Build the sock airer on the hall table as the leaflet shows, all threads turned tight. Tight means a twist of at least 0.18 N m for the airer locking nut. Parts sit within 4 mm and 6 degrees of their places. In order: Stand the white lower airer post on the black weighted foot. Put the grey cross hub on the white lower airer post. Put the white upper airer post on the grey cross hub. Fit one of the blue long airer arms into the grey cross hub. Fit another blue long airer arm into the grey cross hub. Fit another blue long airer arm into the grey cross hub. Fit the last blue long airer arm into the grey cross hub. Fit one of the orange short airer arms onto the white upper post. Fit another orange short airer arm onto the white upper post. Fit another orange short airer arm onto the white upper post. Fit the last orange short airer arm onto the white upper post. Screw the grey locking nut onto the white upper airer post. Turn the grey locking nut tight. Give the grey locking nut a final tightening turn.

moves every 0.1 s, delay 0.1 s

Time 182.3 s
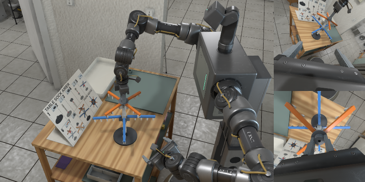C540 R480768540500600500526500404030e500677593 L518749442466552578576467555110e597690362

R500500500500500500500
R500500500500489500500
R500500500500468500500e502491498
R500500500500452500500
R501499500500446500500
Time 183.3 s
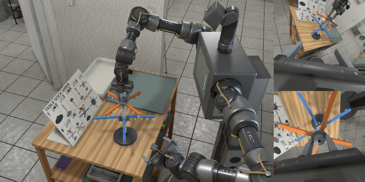C540 R480768540500600500599500483042e501670591 L518749442466552578576467555110e597690362

R500499500500445501500e504487493
R500500501500445500500
R500499500500445500500
R500500500500445500500
R500500500500445500500e501496497
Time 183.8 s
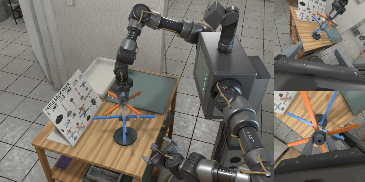C540 R480768540500600500570500572042e503665587 L518749442466552578576467555110e597690362

R500500501500445500500e499502502
R500500500500445500500
R499500501500445500500e501499500
R500499500500445500500e500500500
R501500500500445500500
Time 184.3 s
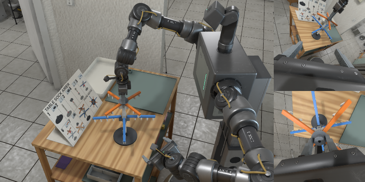C540 R480768540500600500481500598042e503663586 L518749442466552578576467555110e597690362

R500500500500445500500e500500501
R500500500500445500500
R500500500500445500500e499502502
R500499500500444500500
R500500501500445499500e499503503
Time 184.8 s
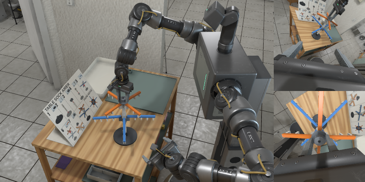C540 R480768540500600500409500541042e504663586 L518749442466552578576467555110e597690362

R500500501500445500500
R500500500500445500500e500501502
R500499500500444500500
R501500500500445500500
R500500500500446500500
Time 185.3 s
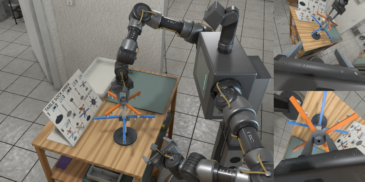C540 R480768540500600500414500448042e504663586 L518749442466552578576467555110e597690362

R500500500500445500500
R500499500500456500500
R500500501500477500500
hold
R500500501
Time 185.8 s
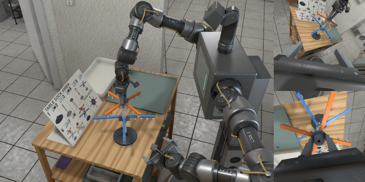C540 R480768540500600500475500403042e505659583 L518749442466552578576467555110e597690362

hold
R500500500500500500460
R500500500500500500460
R500500500500500500460
hold
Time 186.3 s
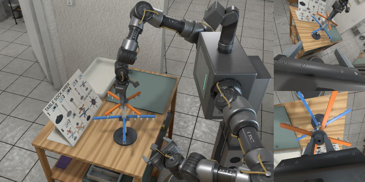C540 R480768540500600500475500403031e505659583 L518749442466552578576467555110e597690362

R500500500500504500500
R500500500500522500500
R500500500500541500500
R500500500500553500500
R500500500500555500500
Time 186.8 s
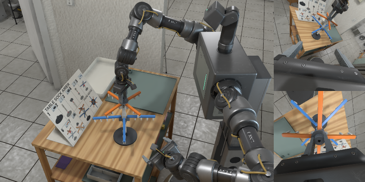C540 R480768540500600500441500419030e504661585 L518749442466552578576467555110e597690362

R501500500500555500500
R501500500500554500500
R500500500499554500500
R500500500499555500500
R500500500500556500500
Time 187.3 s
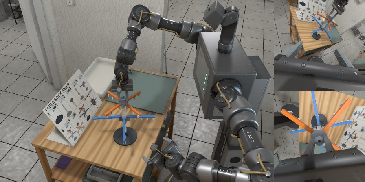C540 R480768540500600500400500501030e502667589 L518749442466552578576467555110e597690362

R500500500500555500500e497510505
R501500500500555500500
R501500500500556501500
R500500500500556501500
R500500500499556500500
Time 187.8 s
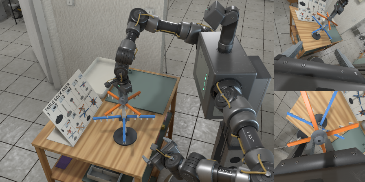C540 R480768540500600501444499583030e501673591 L518749442466552578576467555110e597690362

R500500500499555500500e498510503
R500500500500554500500e500500499
R500500500500555501500e501497500
R500500499500555501500
R500500500500555501500e500500501
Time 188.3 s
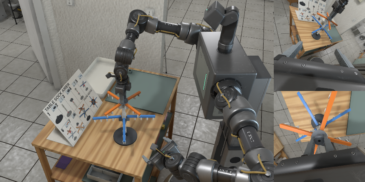C540 R480768540500600500535500594030e500676593 L518750442466552578576467555110e597690362

R499500500500555500500
R499500500500555500500e500499500
R500500500500556500500e500499499
R500500500500555501500
R500500500500555501500e501497500
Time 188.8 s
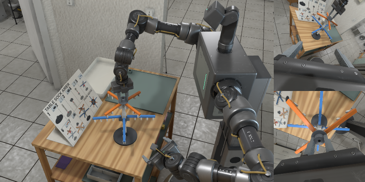C540 R480768540501600500597499525030e500676593 L518749442466552578576467555110e597690362

R500500501500556500500
R500500501500555500500e500501501
R500500501500555500500e500499500
R500500500500555500500
R500500500500555500500e499505501
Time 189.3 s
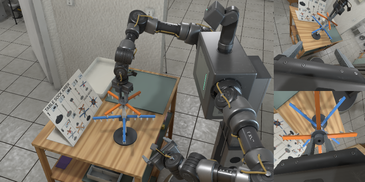C540 R480768540500600500576500435030e500677593 L518749442466552578576467555110e597690362

R500500500500552500500e500500499
R500500501500534500500
R501500500500514500500
hold
R500500500
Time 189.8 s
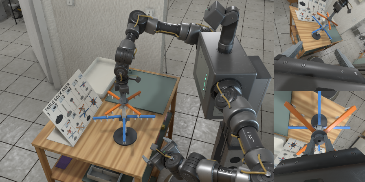C540 R480768540500600500526500404030e500677594 L518749442466552578576467555110e597690362

hold
R500500500500500500512
hold
hold
hold
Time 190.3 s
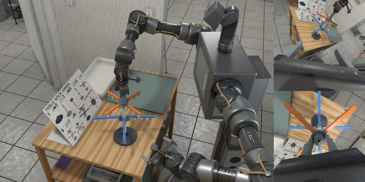C540 R480768540500600500527500404042e500677593 L518749442466552578576467555110e597690362

R500500501500488500500e501495498
R500500501500468500500
R500500500500451500500
R501500500500445500500e503487495
R500499500500444500500
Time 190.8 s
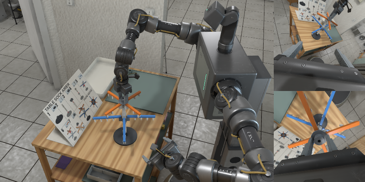C540 R480768540500600500568500426042e500675593 L518749442466552578576467555110e597690362

R500499500500444500500
R500500500500444500500
R500500500500444500500e503488494
R500500501500445500500
R500499501500444500500
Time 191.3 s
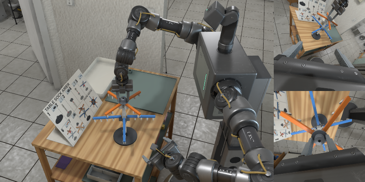C540 R480768540500600500599500514042e502669590 L518749442466552578576467555110e597690362

R501500500500444500500e504488492
R500499500500444500500
R500500500500444500500e502496497
R500499500500445500500
R500500501500445500500e500501502
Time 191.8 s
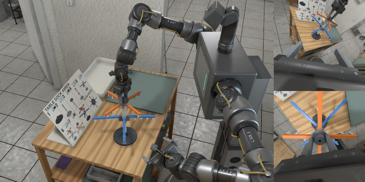C540 R480768540501600500544500590042e503664586 L518750442466552578576467555110e597690362

R500499501500445500500
R500501501500444500500e499502503
R500500500500444500500
R500500500500455500500e499502502
R500499500500476500500
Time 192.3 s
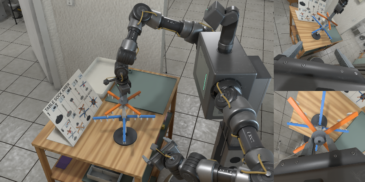C540 R480768540500600501452500588042e503664586 L518749442466552578576467555110e597690362

hold
hold
hold
R500500500500500500460
R500500500500500500460
R500500500500500500460
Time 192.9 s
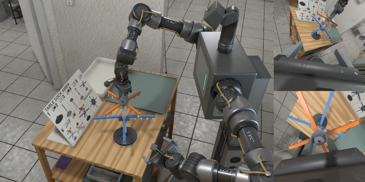C540 R480768540500600501442500581042e503664586 L518749442466552578576467555110e597690362

R500500500500500500469
hold
hold
R500500500499512500500
R500500500499534500500
R500500500500552500500
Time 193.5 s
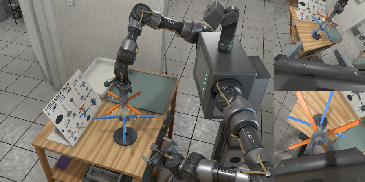C540 R480768540500600500446500584030e503664587 L518749442466552578576467555110e597690362

R500500500500559500500
R501500500500558500500e497511507
R501500500499559501500
R500500500500558501500
R500500500500560500500
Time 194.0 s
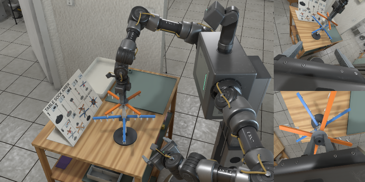C540 R480768540500600500538500593030e501670590 L518750442466552578576467555110e597691362

R500501500500559500500e497512505
R500501500499560500500
R500501500500559500500
R500501500500558500500e500502502
R500501500500553501500
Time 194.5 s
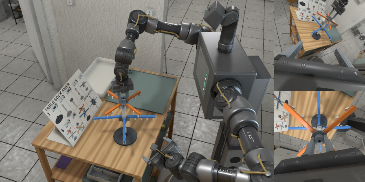C540 R480768540500600500599500515030e500677593 L518749442466552578576467555110e597690362

R500501500500545501500e500500500
R500501500500537500500
R499501500500529500500e500498498
R499501500500523500500e501494498
R500501500500519500500
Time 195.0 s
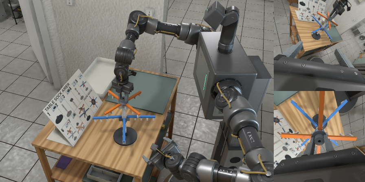C540 R480768540500600500584500445030e500677593 L518749442466552578576467555110e597690362

R500501500500514501500
R500501500500508500500
hold
hold
hold
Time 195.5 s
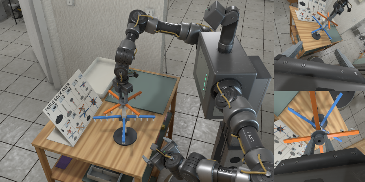C540 R480768540500600500572500431031e500676593 L518749442466552578576467555110e597690362

R500501500500497500500
R500501500500492500500
R500501500500486500500
R500501500500483500500
R500501501500486500500
R500501500500494500500
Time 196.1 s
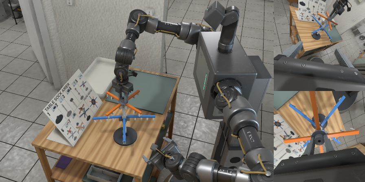C540 R480768540500600500582500443031e500675593 L518749442466552578576467555110e597690362

R500501500500502500500
R500501500500506500500
R500501500500505500500
hold
hold
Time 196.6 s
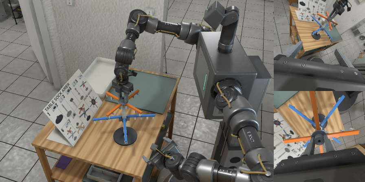C540 R480768540500600500582500443031e500676593 L518749442466552578576467555110e597690362

R500501500500500500529
hold
hold
hold
R500498500
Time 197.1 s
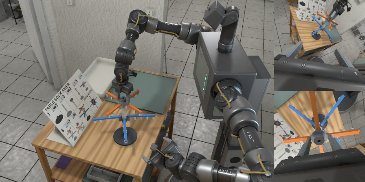C540 R480768540500600500582500443060e500676593 L518749442466552578576467555110e597690362

R500494500
R501487501
R504478502e505482504
R509471504e507477506
R520470508e509476514
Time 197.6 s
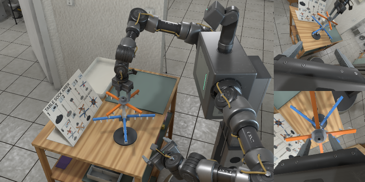C540 R480764540500600500582500443060e501672594 L518750442466552578576467555110e597690362

R531473513e512472520
R540476517e514471522
R542478518e515472522
R540480517
R536483515
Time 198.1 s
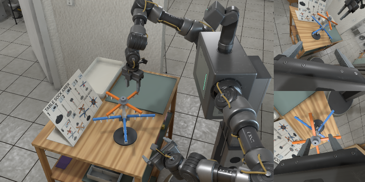C540 R495750546499600500582501443060e507659603 L518749442466552578576467555110e597690362

R527487511
R518492507
R509496503
hold
hold
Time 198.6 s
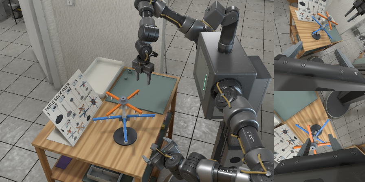C540 R507745551499600500582500443060e511653609 L518749442466552578576467555110e597690362

hold
hold
hold
hold
hold
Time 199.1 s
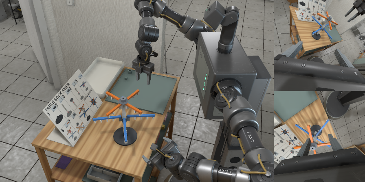C540 R508745551500600500582500443060e511653609 L518749442466552578576467555110e597690362

hold
hold
hold
hold
hold
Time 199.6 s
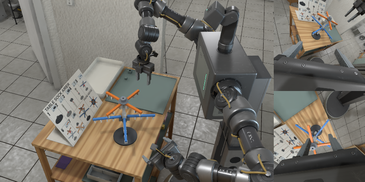C540 R508745551500600500582500443060e511654609 L518749442466552578576467555110e597690362

done
